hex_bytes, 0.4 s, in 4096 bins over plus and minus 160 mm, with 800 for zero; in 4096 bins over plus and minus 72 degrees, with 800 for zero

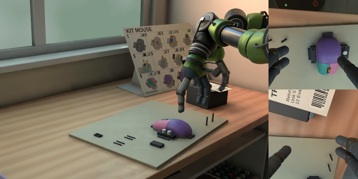R 273 345 1252, 0 100 0, 88 0 -48, 79, tips 0 -49 146, 12 48 147, -12 48 146. L 188 357 1066, 0 100 1, -71 1 -70, 86, tips 0 53 146, 12 -51 147, -12 -51 147. Base. Camera 457, 1 29 96, 100 -3 0

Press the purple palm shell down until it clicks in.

7FC8087FC8008008005E4800800800800800800800800800AD48EA6688237DF80242B800800800800800800800800800800800800
